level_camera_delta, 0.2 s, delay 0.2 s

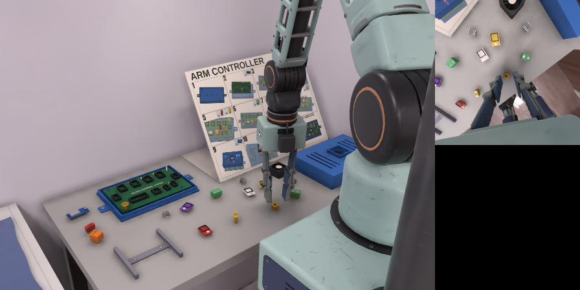R 132 548 847, 0 100 1, 99 0 16, 31. Base. Camera 598, -1 45 89, 100 1 0

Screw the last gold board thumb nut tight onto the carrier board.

R496520498 B500500500
